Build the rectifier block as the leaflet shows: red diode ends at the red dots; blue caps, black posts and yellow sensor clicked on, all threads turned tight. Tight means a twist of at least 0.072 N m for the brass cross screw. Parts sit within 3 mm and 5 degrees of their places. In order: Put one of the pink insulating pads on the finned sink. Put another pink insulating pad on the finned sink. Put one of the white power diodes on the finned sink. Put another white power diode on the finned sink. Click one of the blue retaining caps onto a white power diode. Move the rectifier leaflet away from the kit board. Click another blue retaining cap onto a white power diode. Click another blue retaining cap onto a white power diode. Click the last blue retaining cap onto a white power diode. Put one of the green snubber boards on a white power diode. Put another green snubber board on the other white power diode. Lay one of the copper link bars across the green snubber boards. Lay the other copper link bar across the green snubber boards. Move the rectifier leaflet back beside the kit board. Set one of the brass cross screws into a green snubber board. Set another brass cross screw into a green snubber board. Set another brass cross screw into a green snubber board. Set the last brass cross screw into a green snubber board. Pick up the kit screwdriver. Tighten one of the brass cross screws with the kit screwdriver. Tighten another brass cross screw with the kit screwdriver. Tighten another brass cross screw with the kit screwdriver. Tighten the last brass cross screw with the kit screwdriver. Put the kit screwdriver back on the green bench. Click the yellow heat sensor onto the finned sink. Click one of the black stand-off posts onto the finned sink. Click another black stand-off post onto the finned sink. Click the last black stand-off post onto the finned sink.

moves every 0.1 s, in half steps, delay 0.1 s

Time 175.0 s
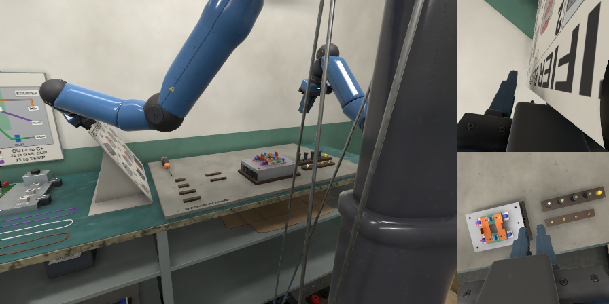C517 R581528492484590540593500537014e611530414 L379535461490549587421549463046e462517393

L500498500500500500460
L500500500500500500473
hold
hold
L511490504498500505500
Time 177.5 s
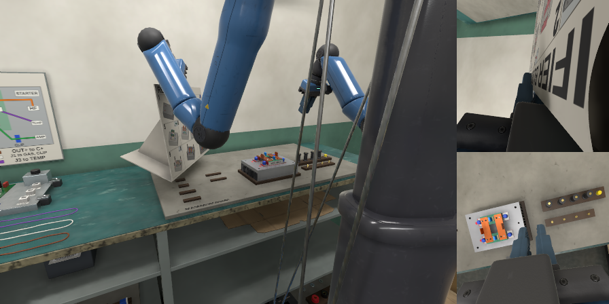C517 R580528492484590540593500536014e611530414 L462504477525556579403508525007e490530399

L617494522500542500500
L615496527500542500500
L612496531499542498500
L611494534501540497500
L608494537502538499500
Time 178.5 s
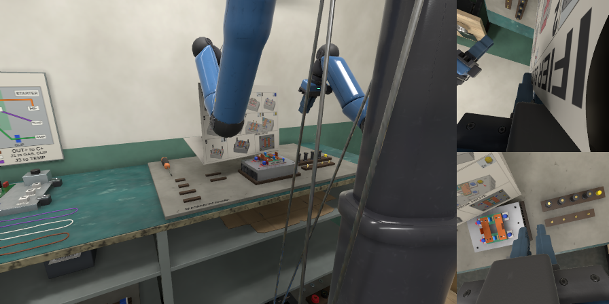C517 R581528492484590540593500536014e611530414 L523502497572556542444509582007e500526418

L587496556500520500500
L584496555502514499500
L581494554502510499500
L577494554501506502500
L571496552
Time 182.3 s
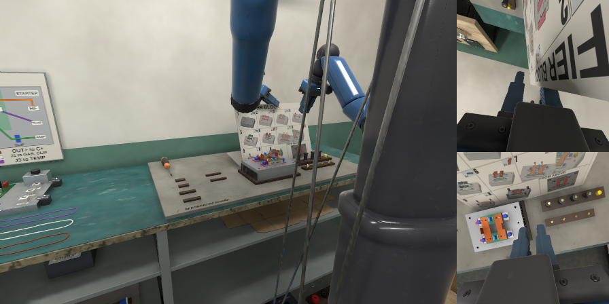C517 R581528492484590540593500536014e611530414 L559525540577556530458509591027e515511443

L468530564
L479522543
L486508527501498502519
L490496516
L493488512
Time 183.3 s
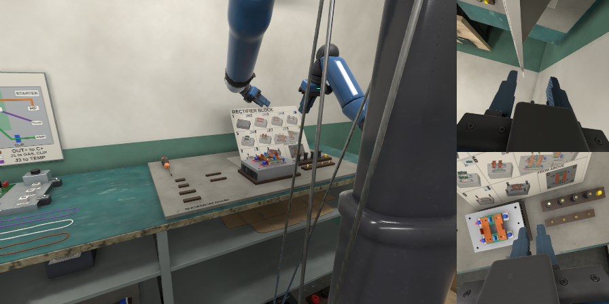C517 R580529492484590540593500537014e611530414 L551525557577556530458509590046e511491459

R512548503486498493500 L468488464507494530500
R517568508483498492500 L454484449507492534500
R520588510483498492500 L442478434508492536500
R524602513482498491500 L434472425508494536500
R525608515482498491500 L427470417507494539500
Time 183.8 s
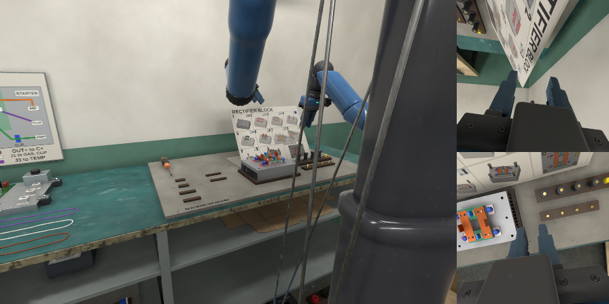C517 R584544494489596527592500538019e613530414 L541521546558572539453491588046e511506449

R527612514480498492500 L424468414508492540500
R527612514480498492500 L424468414508492540500
R523602511482498491500 L430470423506492541500
R520588508482496491500 L440476433506492541500
R512566506486498493500 L451480448506492541500
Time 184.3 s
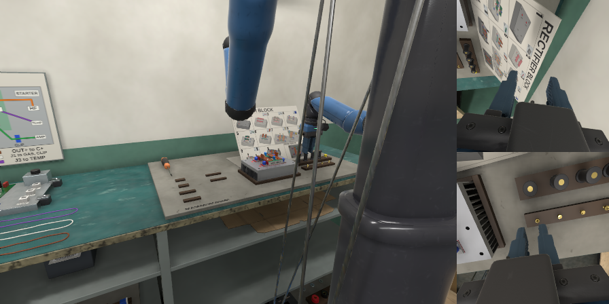C517 R591577498497600507591500541019e614529417 L519511522522584550455463581046e511517436

R505548502489498496500 L460486463506492541500
R503526501 L477490480505496529500
R502508499 L492496493502500513500
L499500498500500504500
L500500500
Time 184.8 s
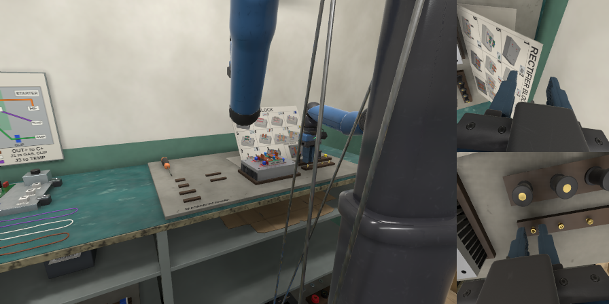C517 R593586498500600500591500542019e613527421 L512508515499584555462449577046e514520432

hold
R500500500
R500504500
R500512500
R500518500
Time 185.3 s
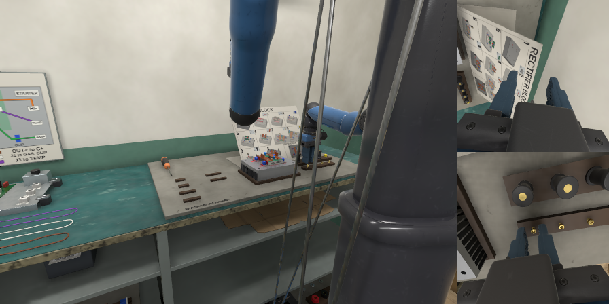C517 R593587498500600500591500542019e613527421 L512508515498584554462449577046e514520432

R500518500
R499512498499500498500
R500506500
R500504500
hold
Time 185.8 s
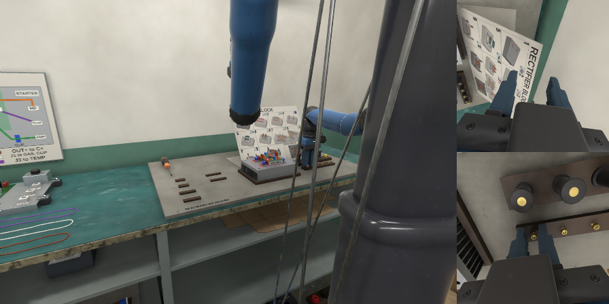C517 R593591498501600500591500542019e613527421 L512508515498584554462449577046e514520432

hold
R500498500500500500481
hold
hold
hold
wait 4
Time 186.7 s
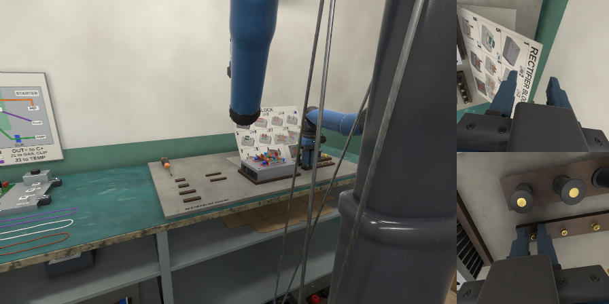C517 R593591498501600500591500542016e613527422 L512508515498584554462449577046e514520432

hold
R499488498
R499470498500498500500
R488442497500476500500
R468414493500446500500
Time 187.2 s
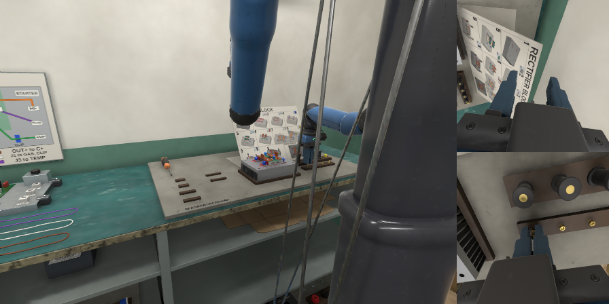C517 R592586498501600500589500545008e613527421 L512508515498584554462449577046e514520432

R436412486500430500500
R405424481498426501500
R385442477498424501500
R376458477500424500500
R375470475500426500500
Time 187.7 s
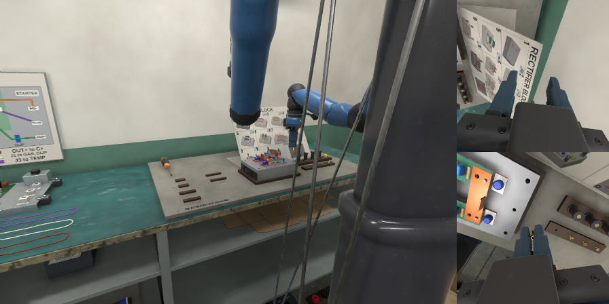C517 R569566494500600500542500591008e605525423 L512508515498584554462449577046e514520432

R374476473498426501500
R384492475498426501500
R402510480501426502500
R436526486501440502500
R471536494501458502500
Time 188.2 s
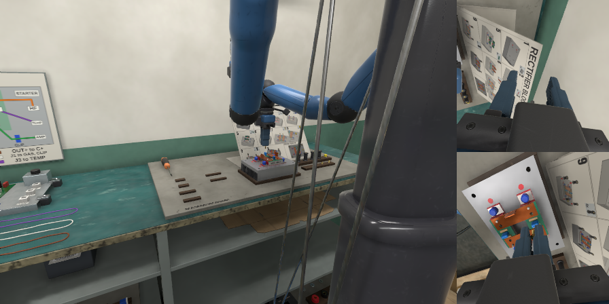C517 R539564488501600500473500596008e589518427 L511508515498584554462449577046e514520432

R493528499501478502500
R500510500
R502500499500498500500
R500500500
hold
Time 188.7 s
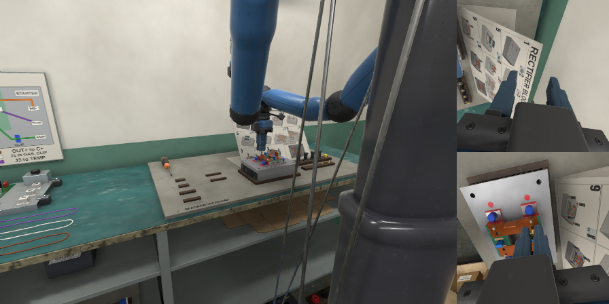C517 R537569488500600500459500591008e588517427 L512508515498584554462449577046e514520432

hold
R502502499502500499500
R501508497504500500500
R501512497
R501512497
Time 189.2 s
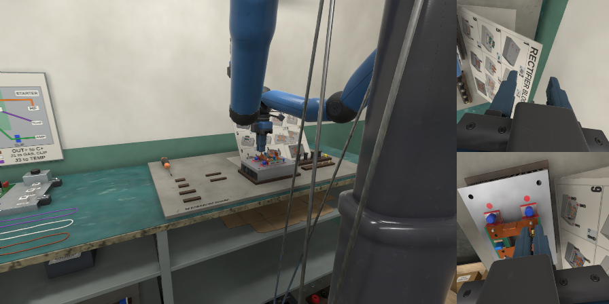C517 R536570487500600502459499591008e588517426 L511508515498584554462449577046e514520432

R501512497
R500510500
R500508500
hold
hold
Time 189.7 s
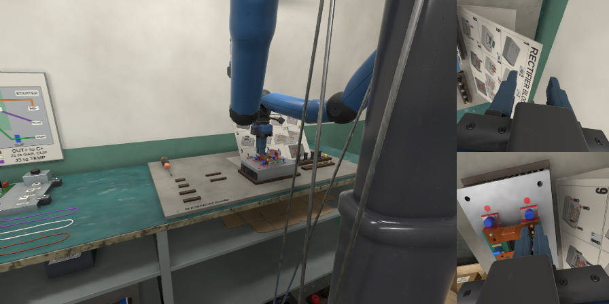C517 R537573487500600502459498591008e588518425 L511508515498584554462449577046e514520432

hold
hold
R500504500
R500508500500500500510
R500506500500500500508
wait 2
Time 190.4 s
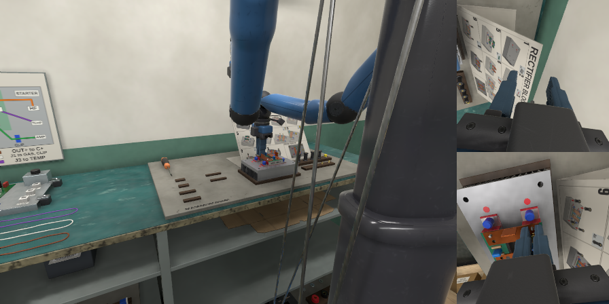C517 R537574487500600502459499591008e588518425 L512508515498584554462449577046e514520432

R500496500
R500478500
R504458500500506500503
R529454506500536500500
R558462515500566500500
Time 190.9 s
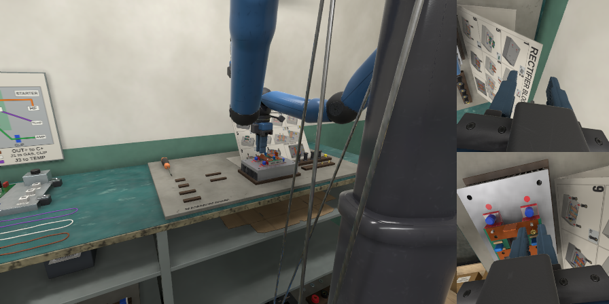C517 R537570487500600502461498592016e588518425 L512508515498584554462449577046e514520432

R580484520499580503500
R594506522499582503500
R600520524498582501500
R596526525498582501500
R593528524500582500500
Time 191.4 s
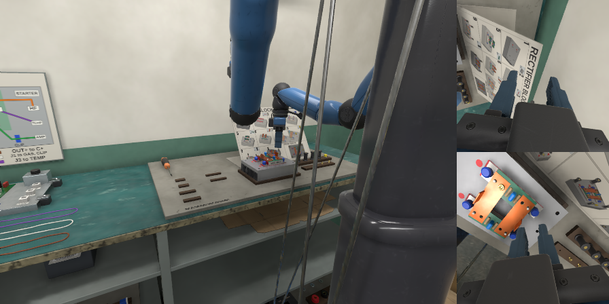C517 R559567492500600501531499595019e599523424 L512508515498584554462449577046e514520432

R594528522500584500500
R594530522500584500500
R594530522500582500500
R592532521498582501500
R585532521500582500500
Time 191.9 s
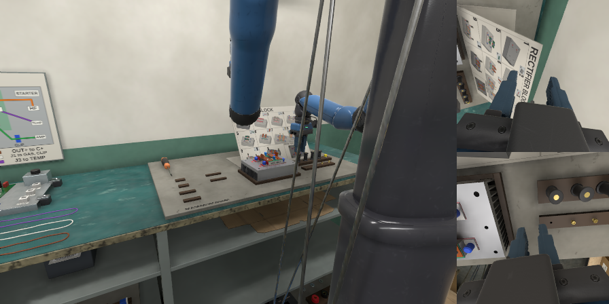C517 R585575499500600501590500544019e610526423 L511508515498584555462449577046e514520432

R573530519499582498500
R558530515500578500500
R536530510500562500500
R517528503500540500500
R505516502502520499500
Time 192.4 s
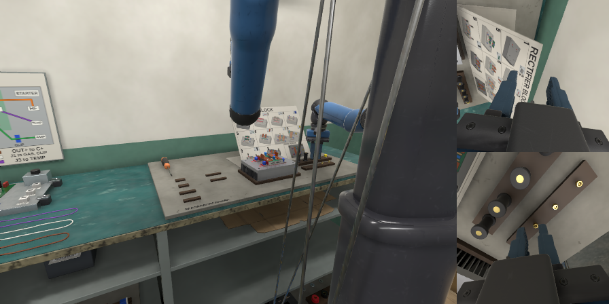C517 R603584503500600499596500473019e616526424 L512508515498584554462449577046e514520432

R502504499
hold
hold
hold
hold
R499510498
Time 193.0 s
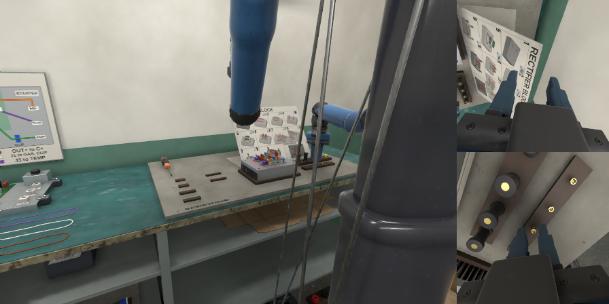C517 R604586503500600500594500465019e617526424 L512508515498584554462449577046e514520432

R499520498
R499520498
R500512500
R500508500
hold
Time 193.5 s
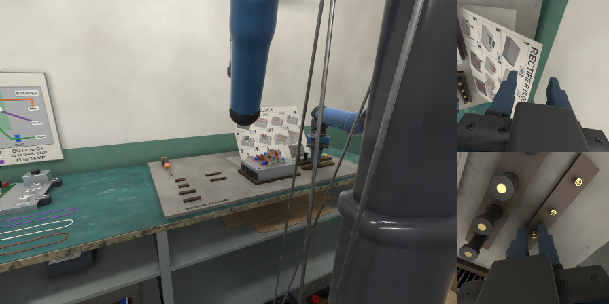C517 R604590503500600500594500465019e617526424 L512508515498584554462449577046e514520432

hold
R500500500
hold
hold
R500498500500500500481
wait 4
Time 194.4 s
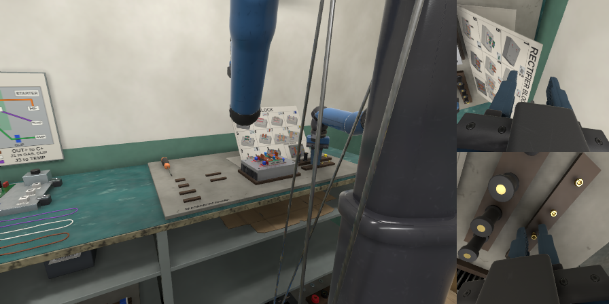C517 R604591503500600500594500465012e617526424 L512508515498584554462449577046e514520432

hold
R502498499
R501482497
R494466496500502500500
R463454493498516501500
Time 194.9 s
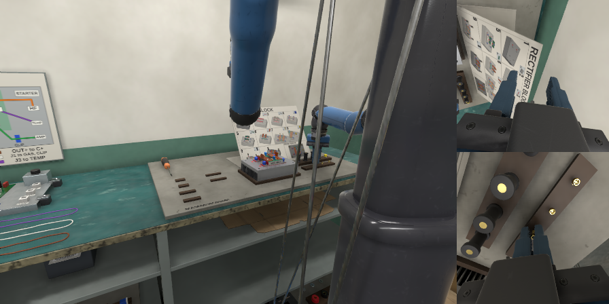C517 R604588503500600500593500464008e617526424 L512508515498584554462449577046e514520432

R431448486497530499500
R406450480499536498500
R392456478500538500500
R390458477499538503500
R390460477499538503500
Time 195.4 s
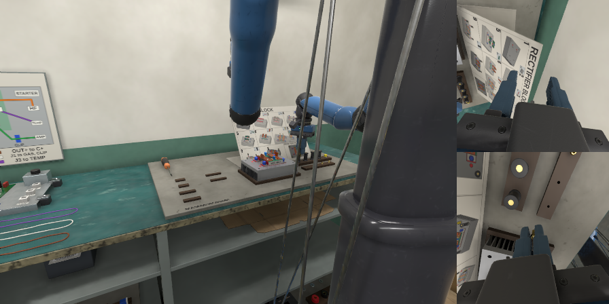C517 R581575499501600500579500438008e610525424 L511508515498584554462449577046e514520432

R391464476500538500500
R392466478500538500500
R404474479499538503500
R421486482499536503500
R448504489500528500500
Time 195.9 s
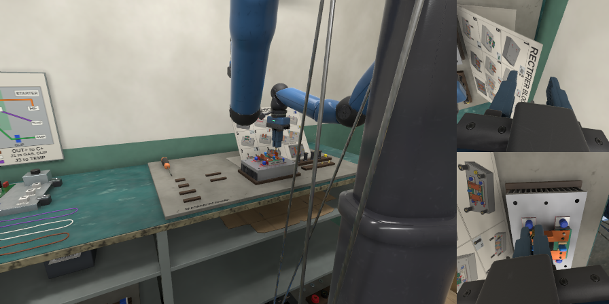C517 R553567493500600500552500414008e597521427 L512508515498584554462449577046e514520432

R473516495500518500500
R490514498
hold
hold
hold
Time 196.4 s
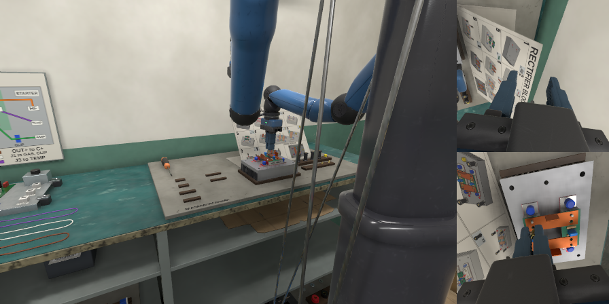C517 R547569492500600500542500409008e593519427 L512508515498584554462449577046e514520432

R500506500501502502500
R500510500504502503500
R500512500
R502512499
R502510499
